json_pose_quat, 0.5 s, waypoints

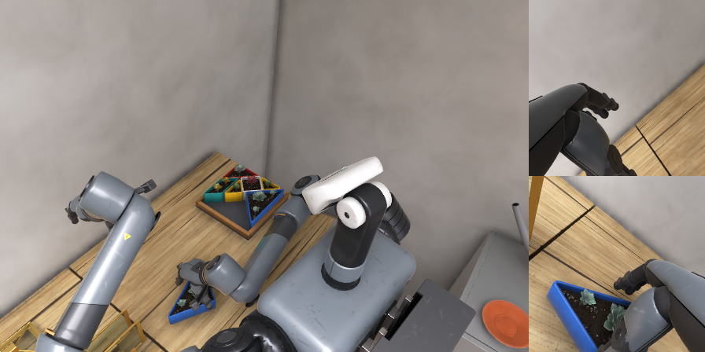R 399 65 60, 0 -2 -100, 100 0 0, 96, tips 17 -12 122, 28 100 125, 6 105 124, -13 41 66. L 520 198 349, -1 0 -100, -100 0 1, 96, tips 17 13 122, 29 -106 123, 6 -107 125, -18 -107 121. Base. Camera -106 417 1117, 45 -54 -71, -73 -68 6
{"right": {"position": [0.399, 0.065, 0.060], "rotation": [0.005, 0.706, 0.708, -0.006], "gripper": 0.096, "thumb": [0.017, -0.012, 0.122], "index": [0.028, 0.100, 0.125], "middle": [0.006, 0.105, 0.124], "ring": [-0.013, 0.041, 0.066]}, "left": {"position": [0.520, 0.198, 0.349], "rotation": [0.002, 0.707, -0.707, -0.002], "gripper": 0.096, "thumb": [0.017, 0.013, 0.122], "index": [0.029, -0.106, 0.123], "middle": [0.006, -0.107, 0.125], "ring": [-0.018, -0.107, 0.121]}, "base": [0.000, 0.000, 0.000]}

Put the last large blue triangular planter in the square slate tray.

{"right": {"position": [0.400, 0.065, 0.042], "rotation": [0.005, 0.707, 0.707, -0.005], "gripper": 0.065, "thumb": [0.017, 0.002, 0.124], "index": [0.027, 0.086, 0.125], "middle": [0.006, 0.086, 0.124]}}
